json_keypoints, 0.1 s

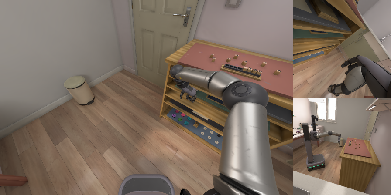R 543 -249 743, 0 0 -100, -44 -90 0, 39, tips 12 4 104, 13 75 105, 6 37 62, -8 33 55. Base. Head 0 48. Camera 130 -1 1217, 67 0 -74, 0 -100 0
{"arm": {"points": [543.3, -248.5, 862.9, 556.1, -222.1, 742.9, 530.3, -275.1, 742.9], "thumb": [12.4, 4.2, 104.3], "index": [12.9, 74.7, 105.3], "middle": [5.6, 36.9, 62.1], "ring": [-8.3, 33.4, 54.9]}, "base": [0.0, 0.0, 0.000], "head": [0.000, 0.837]}

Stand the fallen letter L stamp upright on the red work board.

{"arm": {"points": [542.1, -248.3, 858.8, 554.8, -222.0, 738.8, 529.1, -274.9, 738.8], "thumb": [12.5, 4.3, 104.3], "index": [12.2, 74.5, 105.0], "middle": [5.6, 36.9, 62.2], "ring": [-8.4, 33.3, 54.4]}, "base": [0.2, -0.1, 0.000]}
